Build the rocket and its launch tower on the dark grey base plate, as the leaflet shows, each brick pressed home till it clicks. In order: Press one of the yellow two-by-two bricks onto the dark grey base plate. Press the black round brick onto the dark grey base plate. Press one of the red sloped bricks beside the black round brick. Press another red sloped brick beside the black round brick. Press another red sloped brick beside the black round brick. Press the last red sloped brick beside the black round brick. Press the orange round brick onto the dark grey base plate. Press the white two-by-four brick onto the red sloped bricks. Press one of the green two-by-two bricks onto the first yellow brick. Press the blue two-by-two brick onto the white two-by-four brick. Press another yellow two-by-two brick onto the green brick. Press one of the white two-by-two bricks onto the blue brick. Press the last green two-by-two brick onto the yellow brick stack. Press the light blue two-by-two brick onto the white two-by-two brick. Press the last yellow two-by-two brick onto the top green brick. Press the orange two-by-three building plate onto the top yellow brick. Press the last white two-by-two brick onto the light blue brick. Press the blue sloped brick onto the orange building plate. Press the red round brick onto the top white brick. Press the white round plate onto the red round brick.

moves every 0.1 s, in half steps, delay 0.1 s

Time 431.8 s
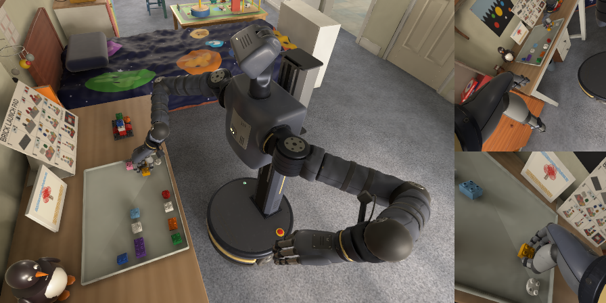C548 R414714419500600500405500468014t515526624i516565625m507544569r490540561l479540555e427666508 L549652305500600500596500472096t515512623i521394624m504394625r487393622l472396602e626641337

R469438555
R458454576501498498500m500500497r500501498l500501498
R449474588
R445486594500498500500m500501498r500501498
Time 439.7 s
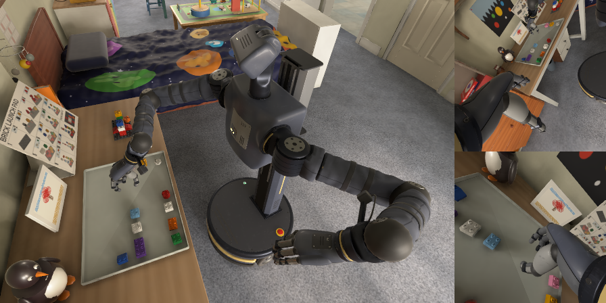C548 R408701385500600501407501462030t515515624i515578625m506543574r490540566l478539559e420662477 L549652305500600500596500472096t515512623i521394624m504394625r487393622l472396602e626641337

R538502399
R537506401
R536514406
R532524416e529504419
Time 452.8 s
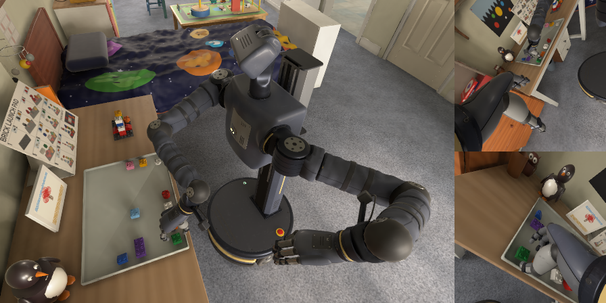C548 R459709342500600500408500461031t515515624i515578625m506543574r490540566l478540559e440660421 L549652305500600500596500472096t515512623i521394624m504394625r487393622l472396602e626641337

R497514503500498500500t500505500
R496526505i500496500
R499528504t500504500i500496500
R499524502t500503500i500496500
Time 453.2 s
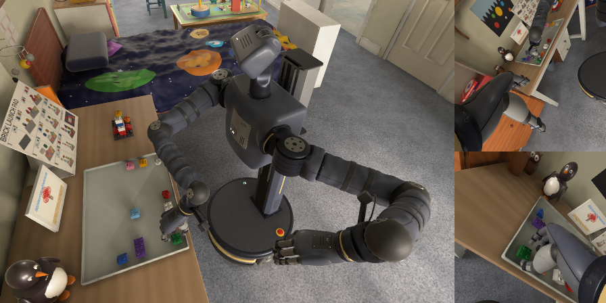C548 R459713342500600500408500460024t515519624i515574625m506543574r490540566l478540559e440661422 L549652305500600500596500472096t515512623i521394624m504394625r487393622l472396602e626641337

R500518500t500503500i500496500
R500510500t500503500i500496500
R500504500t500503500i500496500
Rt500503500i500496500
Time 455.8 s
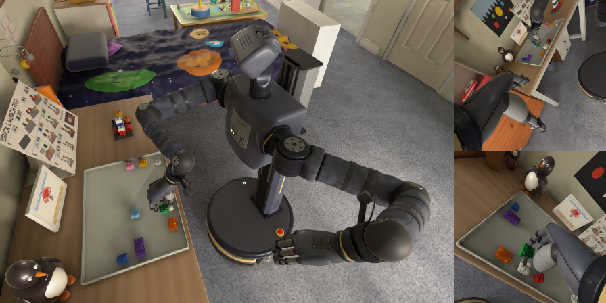C548 R444700367500600499408500460014t515526624i516566625m506545563r490542556l478542551e424656446 L549652305500600500596500472096t515512623i521394624m504394625r487393622l472396602e626641337

R444496597502502501500
R444496597e483486614
R445494595
R445492595
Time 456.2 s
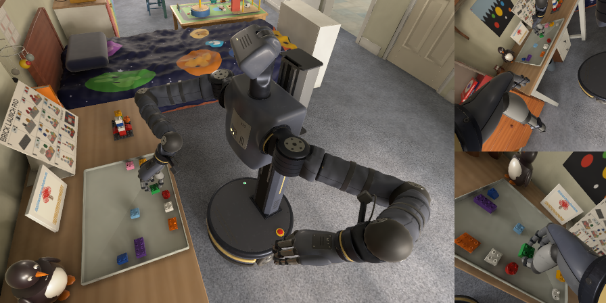C548 R432699388500600500408500461014t515526624i516566625m506545563r489542556l478542551e418654470 L549652305500600500596500472096t515512623i521394624m504394625r487393622l472396602e626641337

R444494597
R442494597501502498500
R445494595e531484620
R445494595e540478613
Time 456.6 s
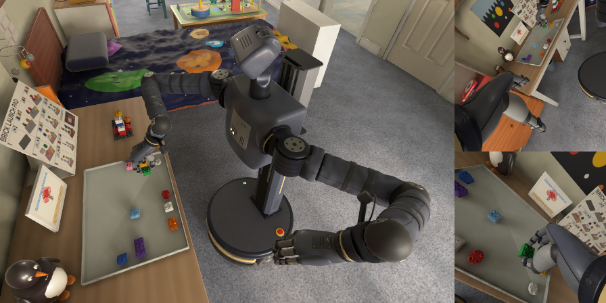C548 R420697409500600500408500461014t515526624i516566625m506545563r489542556l478542551e420652497 L549652305500600500596500472096t515512623i521394624m504394625r487393622l472396602e626641337

R445494595e549480607
R444494597e556482603
R444494597
R445494595
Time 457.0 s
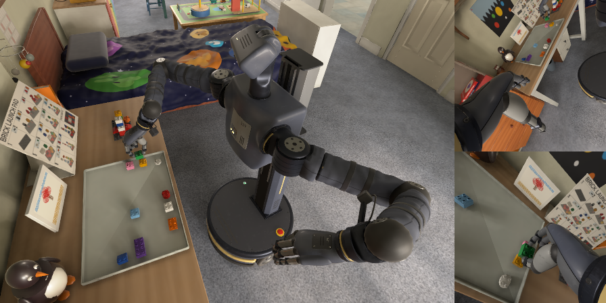C548 R408696429501600500408501461014t515526624i516566625m506545563r489542556l478542551e431648521 L549652305500600500596500472096t515512623i521394624m504394625r487393622l472396602e626641337

R445492595
R444494597
R444494597
R445494595
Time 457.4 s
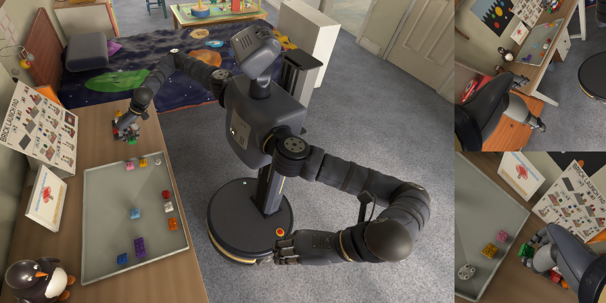C548 R395695450501600500408501461014t516526624i516566625m506545563r489542556l478542551e444645537 L549652305500600500596500472096t515512623i521394624m504394625r487393622l472396602e626641337

R445494595499502502500
R445494595
R444494597
R444494597t506534486r500501500
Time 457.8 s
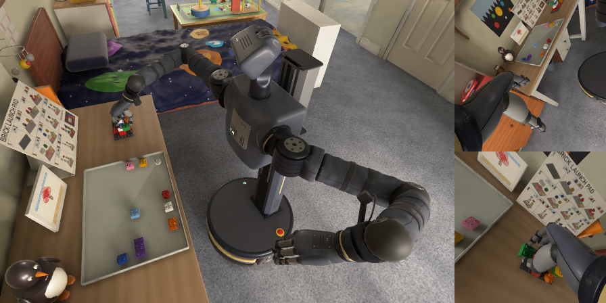C548 R383694471500600500407500462014t516526624i516566625m506545563r489542556l478542551e455643545 L549652305500600500596500472096t515512623i521394624m504394625r487393622l472396602e626641337

R445496595
R445498595
R445498594
R446500592
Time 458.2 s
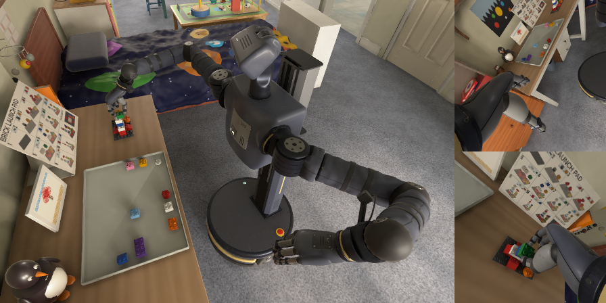C548 R371693492500600499407500462014t518526624i516566625m506545563r490543556l478542551e459642548 L549652305500600500596500472096t515512623i521394624m504394625r487393622l472396602e626641337

R456506576
R470516551
R485516527
R494508511t502534486
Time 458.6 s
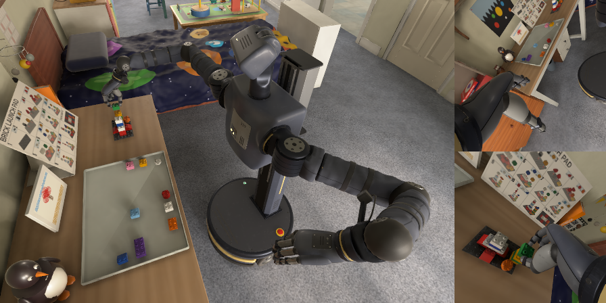C548 R361694508500600499407500462014t519526624i516566625m506545563r490543556l478542551e457643547 L549652305500600500596500472096t515512623i521394624m504394625r487393622l472396602e626641337

R499500502502502501500
hold
hold
R500500500
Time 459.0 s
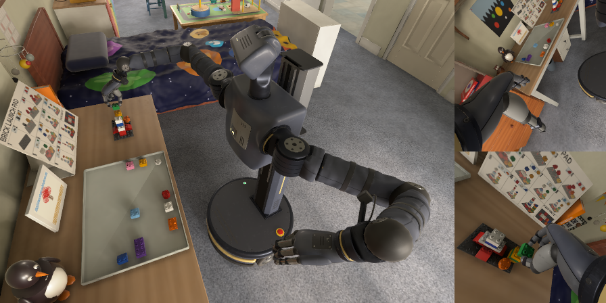C548 R361695509500600500407500463014t518526624i516566625m506545563r490543556l478542551e457643547 L549652305500600500596500472096t515512623i521394624m504394625r487393622l472396602e626641337

R498506499501496498500
R496516499504492499500
R496522499504490499500
R498522499502494501500t501534486
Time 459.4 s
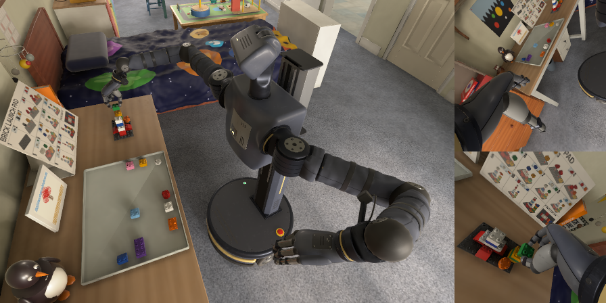C548 R360697509501600501408501460014t518526624i516566625m506545563r490543556l478542551e456643546 L549652305500600500596500472096t515512623i521394624m504394625r487393622l472396602e626641337

R500518500
R500512500
R500510500
R500512500
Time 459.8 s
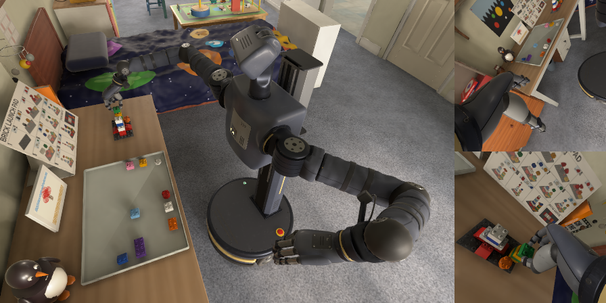C548 R360701509500600502409501458014t517526624i516566625m506545563r490543556l478542551e456643546 L549652305500600500596500472096t515512623i521394624m504394625r487393622l472396602e626641337

R500516500
R500522500
R499524502
hold
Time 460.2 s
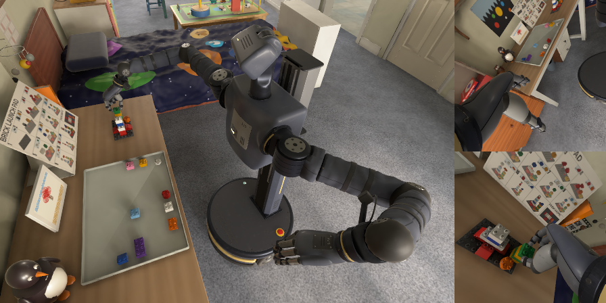C548 R360702509499600502409500458014t517526624i516566625m506545563r490543556l478542551e455644546 L550652305499600500596501472096t515512623i521394624m504394625r487393622l472396602e626641337

hold
R500512500t501518495i502482494
R502506501t500499500i500499500
R499504502t500498500i500501500
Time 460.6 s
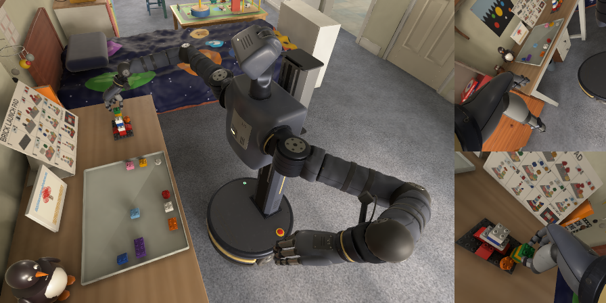C548 R360702509500600502409500458015t517526624i515566625m506545563r490543556l478542551e455644546 L550652305500600500596501472096t515512623i521394624m504394625r487393622l472396602e626641337

R499502502t500498500i501502500
R502500501t500497500i500503500
Rt499492500i500508500m500499503r500499502l500499501
R500498500t499491500i500511500m500499506r500499504l500500503
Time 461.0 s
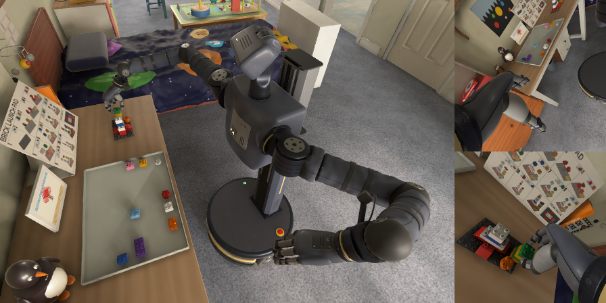C548 R360702509500600502409501458020t517522624i516570625m506545563r490543556l478542551e455644546 L549652305500600500596500472096t515512623i521394624m504394625r487393622l472396602e626641337

R501494498t499494500i500507500m500500507r500499503l500499504
R503478491i499503500m500500506r500499506
R508462475m500500505l501497504
R520464446m500500504r500499505l501498503
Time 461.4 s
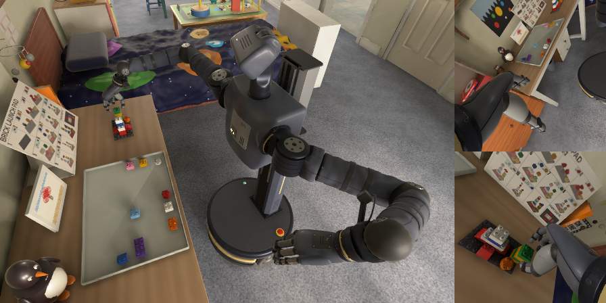C548 R360699508500600502409501458031t516515624i515578625m506544571r490541562l478540555e456643546 L549652305500600500596500472096t515512623i521394624m504394625r487393622l472396602e626641337

R532476418500502500500t499501500r500500502l501499503
R537488403r500500502
R537496401500502500500
R537502401498504499500l500500501
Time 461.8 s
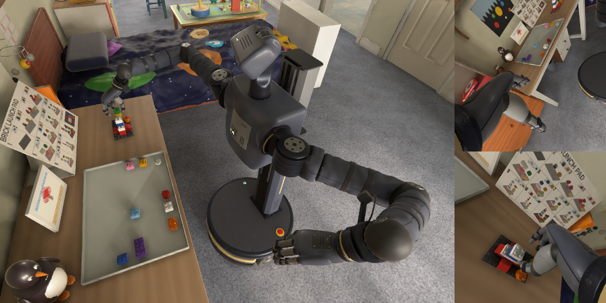C548 R367695490500600502409501459031t515515624i515578625m506544574r490540566l479539559e455643546 L549652305500600500596500472096t515512623i521394624m504394625r487393622l472396602e626641337

R537504401e470502482
R537504401e465500473 Le501494504
R536504400500502500500e458504469
R537508401500504500500e455506466
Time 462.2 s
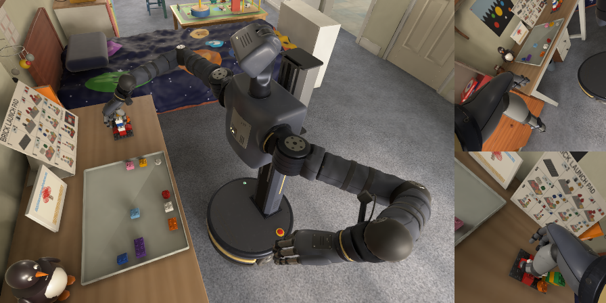C548 R376695469500600502408501461031t515515624i515578625m506544574r490540566l478539560e450644541 L549652305500600500596500472096t515512623i521394624m504394625r487393622l472396602e626640338

R537506401e453510457
R537504401498502499500e449510449
R539506401499504497500
R537506401
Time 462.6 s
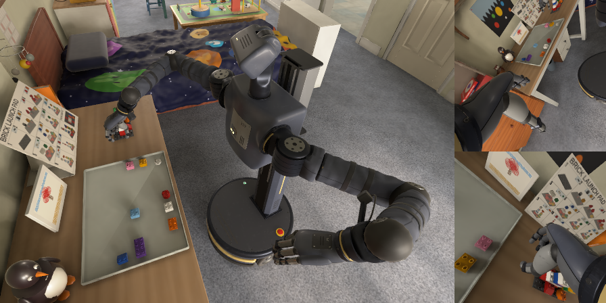C548 R384697447500600501407501463031t515515624i515578625m506544574r490540566l478539560e439646532 L549652305500600500596500472096t515512623i521394624m504394625r487393622l472396602e626641337

R537508401500502500500
R537508401500504500500
R537506401
R537506401498502499500e458508412
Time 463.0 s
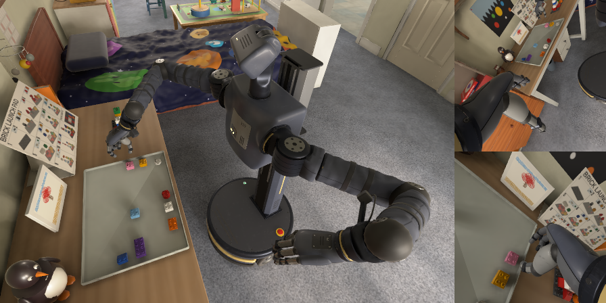C548 R392698426501600501406501465031t515515624i515578625m506544574r490540566l478539560e428649517 L549652305500600500596500472096t515512623i521394624m504394625r487393622l472396602e626641337

R537506401497502501500
R537506401499504502500
R539508401
R539506401500502500500e482508395
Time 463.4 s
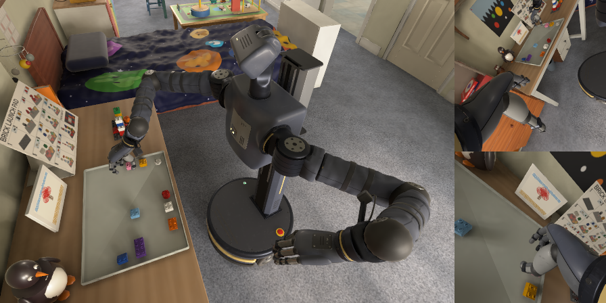C548 R401699404500600501405500467031t515515624i515578625m506544574r490540566l478539560e420652496 L549652305500600500596500472096t515512623i521394624m504394625r487393622l472396602e626641337

R537506401498502499500e489502393
R537506401498502499500
R537510403500502500500
R535520408500502500500
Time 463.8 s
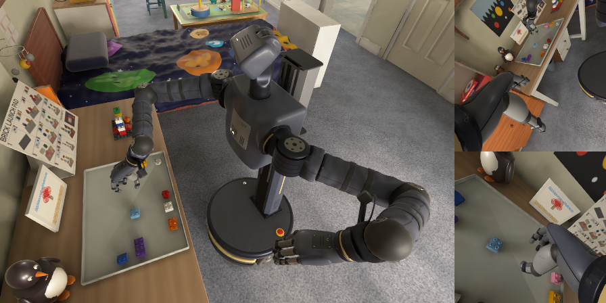C548 R409701382501600500405501469031t515515624i515578625m506544574r490540566l478539560e418653473 L549652305500600500596500472096t515512623i521394624m504394625r487393622l472396602e626641337

R531530420499502502500
R521534450
R510534478e508512477
R502522494498500499500
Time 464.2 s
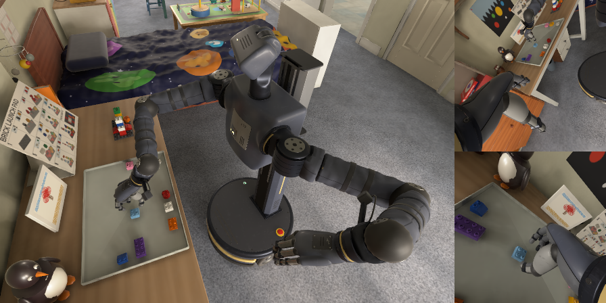C548 R415707368500600501405500470031t515515624i515578625m506544574r490540566l478539560e421657455 L549652305500600500596500472096t515512623i521394624m504394625r487393622l472396602e626641337

hold
R500500500
hold
R499502502t500504500i500496500
R499514504t500505500i500495500
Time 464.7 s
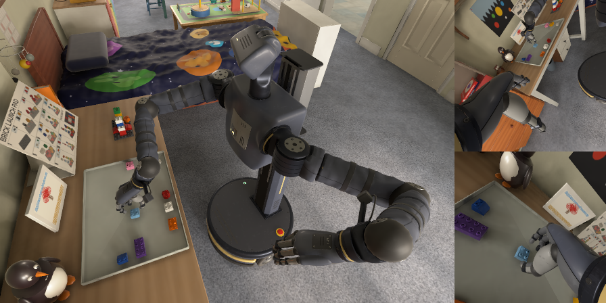C548 R415709368500600500405500470031t515516624i515578625m506544574r490540566l478539560e421658455 L549652305500600500596500472096t515512623i521394624m504394625r487393622l472396602e626641337

R496526505
R497528503t500504500i500496500
R499524502i500496500
R502516501t500503500i500496500
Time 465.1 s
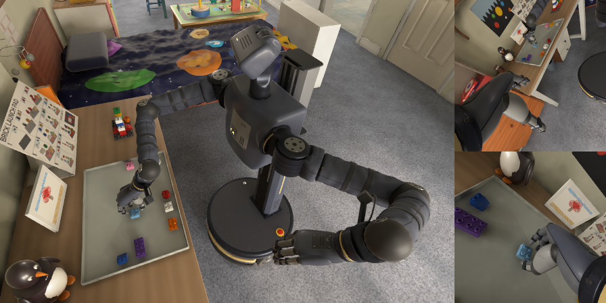C548 R414714368500600500405500470022t515521624i515573625m507544574r490540566l478539560e422660455 L549652305500600500596500472096t515512623i521394624m504394625r487393622l472396602e626641337

R500510500t500503500i500496500
Rt500503500i500496500
R500502500t500503500i500496500
Rt500503500i500501500
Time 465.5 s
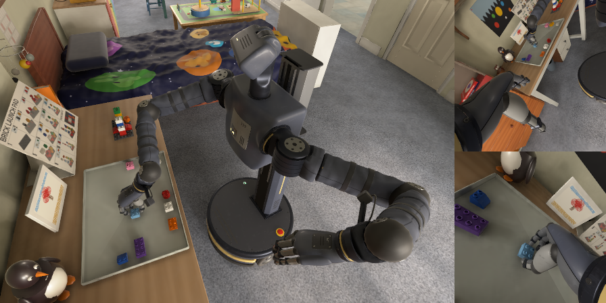C548 R414716368500600500405500470017t515524624i515568625m507544574r490540566l478539560e422662456 L549652305500600500596500472096t515512623i521394624m504394625r487393622l472396602e626641337

Rt501506499i501493498
Rt502519495i503480494m500500498r500500497l501501498
Rt503531489i505468487m500500497
R500496500t504534486i506467485m500500497r500500497l501501497
R499474502t504535486i505467485m500500497r500500497
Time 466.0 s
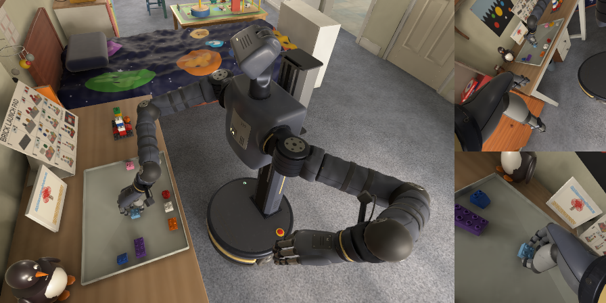C548 R414716368500600500405500470014t515526624i517566625m507544571r490540564l479540558e422662455 L549652305500600500596500472096t515512623i521394624m504394625r487393622l472396602e626641337

R497448508m500500497l501500498
R489434532m500500497r500500497l500500498e485460531
R477434562m500500497l500500498
R468448584500498500500m500500497r500501497l500500498
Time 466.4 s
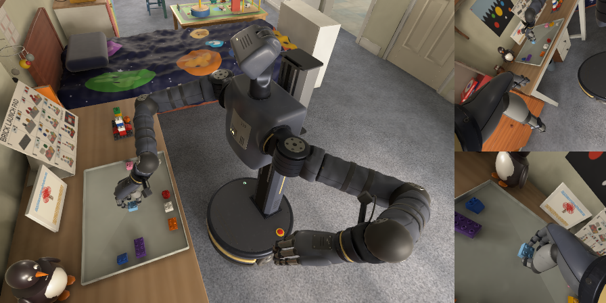C548 R413705373500600500405500470014t515526624i516566625m507544568r490540561l479540555e420657458 L549652305500600500596500472096t515512623i521394624m504394625r487393622l472396602e626641337

R463468597
R461482603m500500497r500501497l500501498
R461488603500498500500e506484609
R463490604
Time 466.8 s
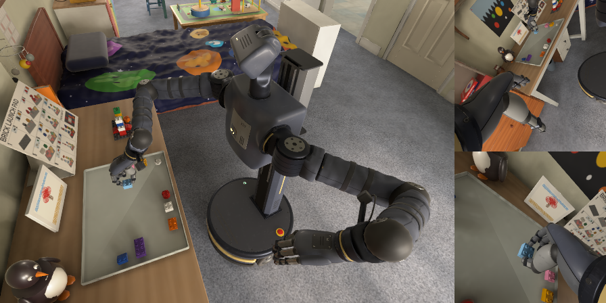C548 R405699394500600500405500469014t515526624i516566625m507544564r490541558l478541553e418653480 L549652305500600500596500472096t515512623i521394624m504394625r487393622l472396602e626641337

R463488604501498498500m500501499r500501499l500501499
R461488603501498498500
R461488603500498500500
R463488604500498500500
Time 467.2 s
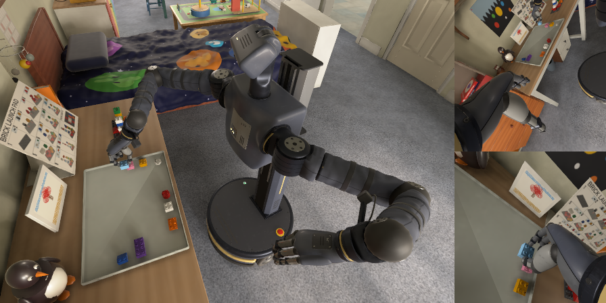C548 R396696416500600499405500468014t515526624i516566625m507545563r490542556l478542551e422650503 L549652305500600500596500472096t515512623i521394624m504394625r487393622l472396602e626641337

R461486603500498500500e547480587
R461486603502498501500
R461488603502498501500
R461488603501498498500
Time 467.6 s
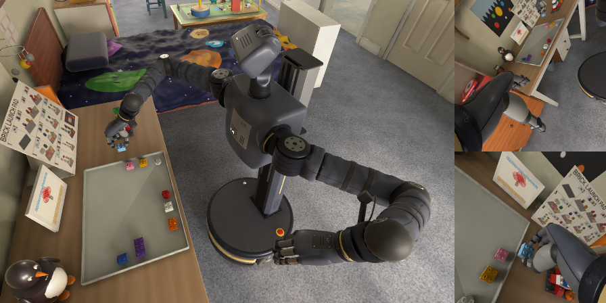C548 R388693439500600500406500466014t515526624i516566625m507545563r490542556l478542551e432647523 L549652305500600500596500472096t515512623i521394624m504394625r487393622l472396602e626641337

R461488603501498498500
R461488603500498500500
R463488604
R463488604500498500500
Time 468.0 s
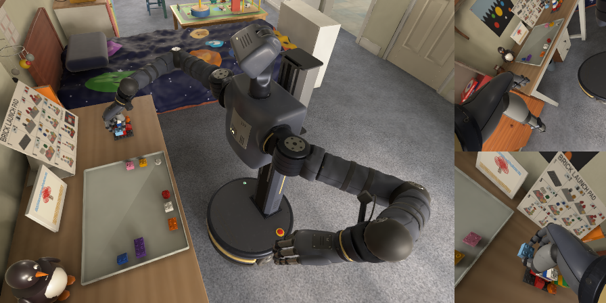C548 R379691461501600500407501464014t515526624i516566625m507545563r490542556l478542551e444645537 L549652305500600500596500472096t515512623i521394624m504394625r487393622l472396602e626641337

R462488601
R463490599500498500500
R465494592
R475504570
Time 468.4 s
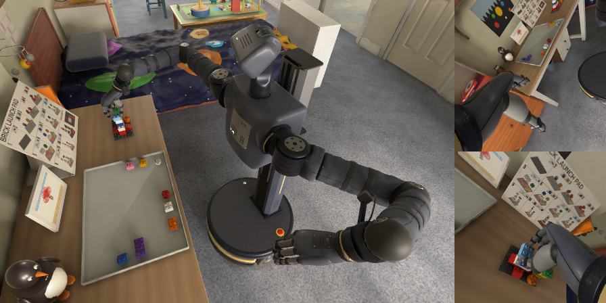C548 R371689483501600500407501463014t515526624i516566625m507545563r490542556l478542551e453643544 L549652305500600500596500472096t515512623i521394624m504394625r487393622l472396602e626641337

R484512541
R494510519
R498504506
hold
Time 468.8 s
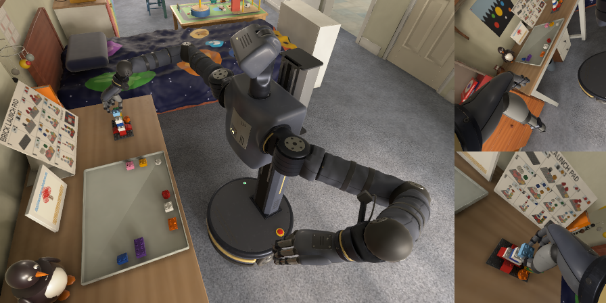C548 R368690491501600500407501463014t515526624i516566625m507545563r490542556l478542551e456642546 L549652305500600500596500472096t515512623i521394624m504394625r487393622l472396602e626641337

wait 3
R501500498
hold
R499500497
hold
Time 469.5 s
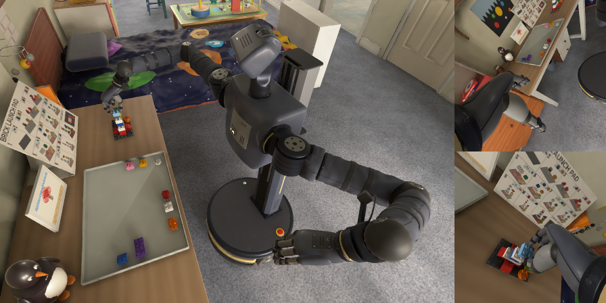C548 R368690491501600500407501463014t515526624i516566625m507545563r490542556l478542551e456642546 L549652305500600500596500472096t515512623i521394624m504394625r487393622l472396602e626641337

hold
hold
R499510502
R497520501501500498500
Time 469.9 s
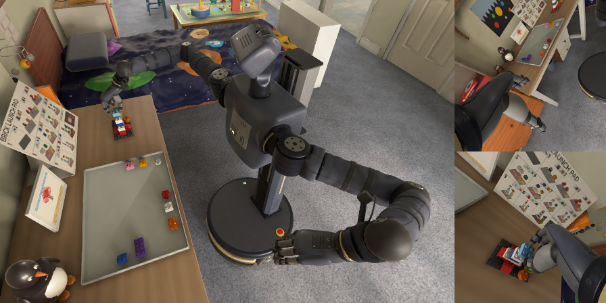C548 R368690490501600500407500463014t515526624i516566625m507545563r490542556l478542551e456642546 L549652305500600500596500472096t515512623i521394624m504394625r487393622l472396602e626641337

R497524501
R498520499
R499516502
R500512500
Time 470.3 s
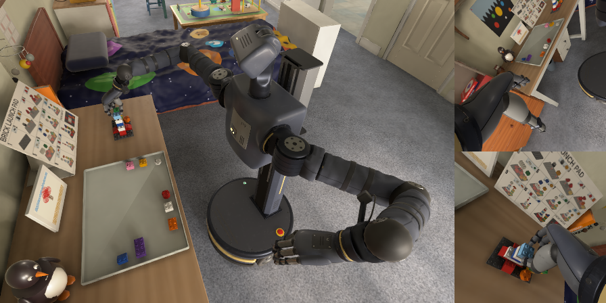C548 R367695490502600500407502463014t515526624i516566625m507545563r490542556l478542551e455643545 L549652305500600500596500472096t515512623i521394624m504394625r487393622l472396602e626641337

R500512500
R500514500
R500518500
R499524502
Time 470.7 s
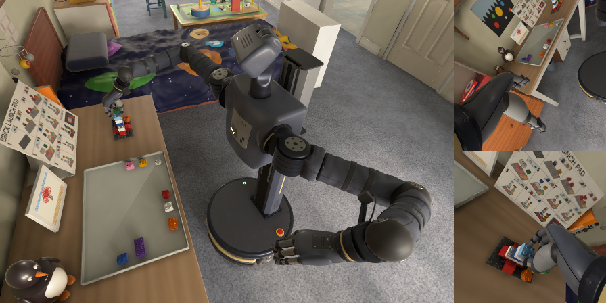C548 R367697490501600500407501463014t515526624i515566625m507545563r490542556l478542551e455643545 L550652305500600500596501472096t515512623i521394624m504394625r487393622l472396602e626641337

R499522502
hold
hold
R499512502t504527491i504475491r500501499
R499506502t501509498i501491498r500501500
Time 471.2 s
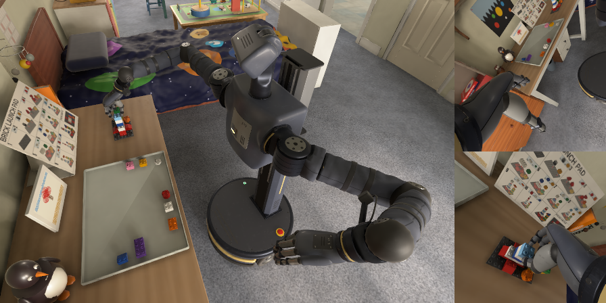C548 R367697491501600500407501463014t515526624i515566625m507545563r490542556l478542551e455643545 L550652305499600500596501472096t515512623i521394624m504394625r487393622l472396602e626641337

R500504500t500499500i500501500r500499500
R500502500t500498500i500502500r500499500
Rt500497500i500503500
Rt500497500i500503500
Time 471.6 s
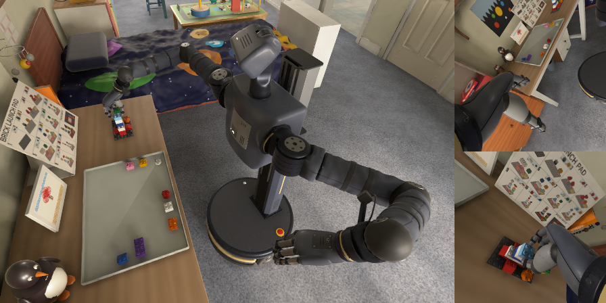C548 R367697491501600500407501463018t515524624i515569625m507545563r490542556l478542551e455643545 L549652305500600500596500472096t515512623i521394624m504394625r487393622l472396602e626641337

R500498500t500489500i500510500m500499505r500498503l501498502
R501494498t500492500i500508500m500499506r500499506l500499503
R508476490m500500506r500499505l501498506
R516462478t500499500m500500506
